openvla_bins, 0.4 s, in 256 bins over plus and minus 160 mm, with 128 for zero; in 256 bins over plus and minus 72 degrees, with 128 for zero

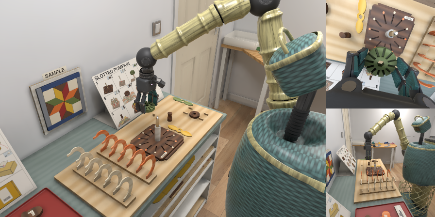R -76 -15 1141, -3 84 54, -60 42 -68, 74. Camera 803, 2 -84 -54

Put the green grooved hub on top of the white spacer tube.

164 146 93 128 130 130 147
